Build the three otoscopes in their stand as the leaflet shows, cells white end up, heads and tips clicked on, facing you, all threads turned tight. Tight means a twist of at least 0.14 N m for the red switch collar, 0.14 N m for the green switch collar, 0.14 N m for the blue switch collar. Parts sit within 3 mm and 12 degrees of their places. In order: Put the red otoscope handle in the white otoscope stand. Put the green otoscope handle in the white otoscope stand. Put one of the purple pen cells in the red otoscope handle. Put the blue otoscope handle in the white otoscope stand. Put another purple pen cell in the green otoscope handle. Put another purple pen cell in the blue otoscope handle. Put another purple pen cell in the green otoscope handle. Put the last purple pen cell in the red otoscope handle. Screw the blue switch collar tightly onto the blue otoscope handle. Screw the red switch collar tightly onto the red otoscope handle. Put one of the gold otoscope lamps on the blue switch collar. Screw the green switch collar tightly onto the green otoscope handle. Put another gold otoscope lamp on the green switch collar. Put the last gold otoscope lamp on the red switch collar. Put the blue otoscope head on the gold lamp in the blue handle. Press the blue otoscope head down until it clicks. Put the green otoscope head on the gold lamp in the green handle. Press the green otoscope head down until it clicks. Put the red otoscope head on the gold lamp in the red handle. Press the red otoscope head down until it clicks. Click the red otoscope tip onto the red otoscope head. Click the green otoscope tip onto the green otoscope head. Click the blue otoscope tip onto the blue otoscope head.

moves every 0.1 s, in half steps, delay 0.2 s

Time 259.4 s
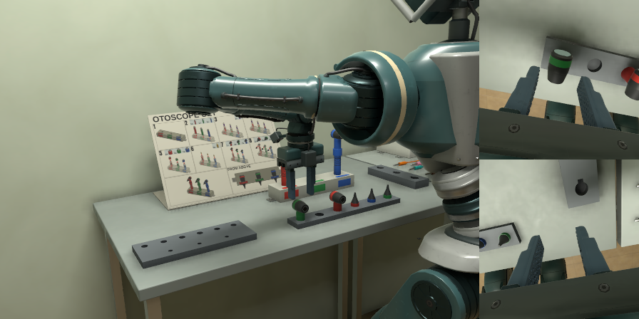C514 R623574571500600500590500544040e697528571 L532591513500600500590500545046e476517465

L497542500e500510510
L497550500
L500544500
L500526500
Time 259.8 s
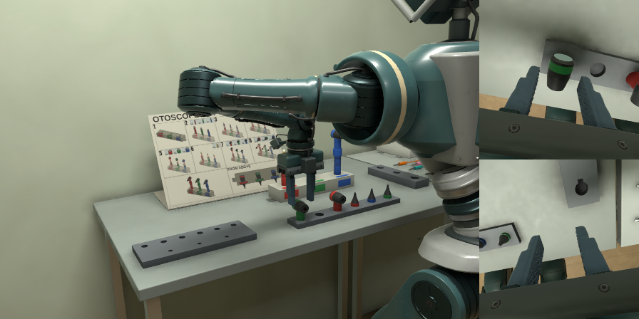C514 R623574571500600500590500544040e697528571 L532595513500600500590500545046e476518467

hold
hold
L500500500500500500460
L500500500500500500460
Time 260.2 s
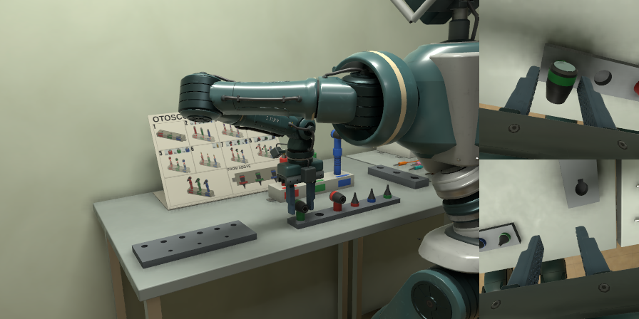C514 R623574571500600500590500544040e697528571 L532601513500600500589500545046e476521468

L500500500500500500460
L500500500500500500466
hold
hold
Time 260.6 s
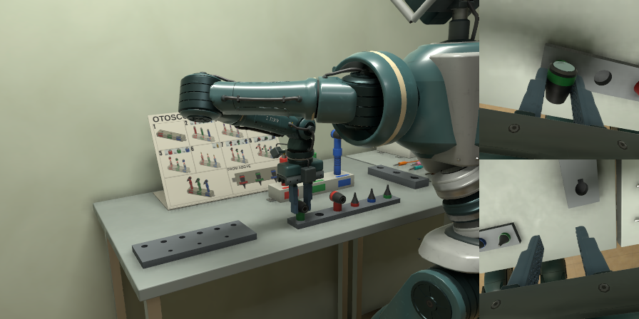C514 R623574571500600500590500544040e697528571 L532601513500600500589500545028e476521468

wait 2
L502474504
L504446511
L511432538
L519432569
L523438590
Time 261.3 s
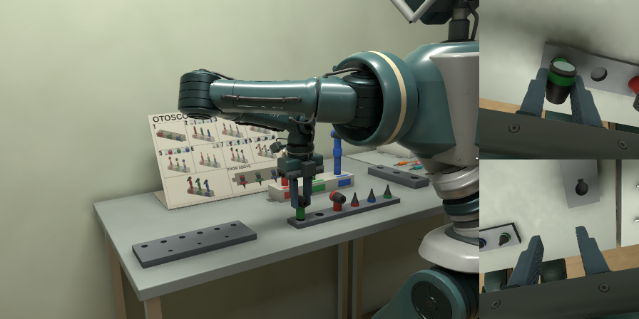C514 R623574571500600500590500544040e697528571 L532596514500600500589500545027e476518468

L527442598e531460583
L529444599
L527444598
L527446598
